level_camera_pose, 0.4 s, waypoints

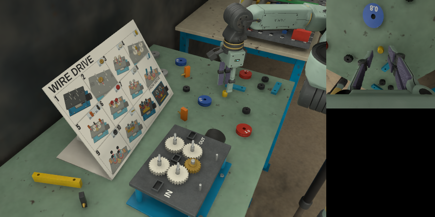R 224 592 834, 0 100 0, -24 0 97, 39. Base. Camera 1467, 0 65 76, 100 0 0
R556648458500600500476500597039 B500500500

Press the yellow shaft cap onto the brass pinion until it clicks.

R556656458
